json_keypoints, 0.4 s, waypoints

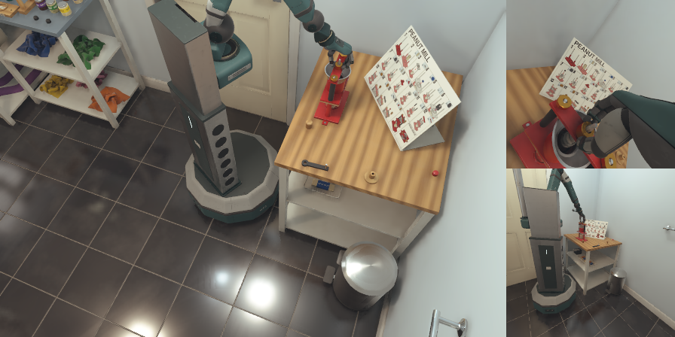R 378 -328 1007, 0 0 -100, 67 -74 0, 24, tips 15 27 124, 24 66 125, 7 66 125. Base. Camera -533 -1038 2125, 28 43 -86, 78 -62 -6
{"arm": {"points": [378.5, -328.4, 1127.5, 363.3, -312.1, 1007.5, 393.3, -344.9, 1007.5], "thumb": [15.2, 26.6, 123.9], "index": [23.7, 66.4, 124.8], "middle": [6.7, 65.7, 125.0]}, "base": [0.0, 0.0, 0.000]}

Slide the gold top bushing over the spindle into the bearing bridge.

{"arm": {"points": [378.7, -328.0, 1127.8, 358.0, -306.0, 1007.7, 398.7, -351.0, 1007.8], "thumb": [15.1, 18.4, 123.9], "index": [23.7, 74.7, 124.8], "middle": [6.7, 75.1, 125.0]}, "base": [0.1, 0.0, 0.001]}
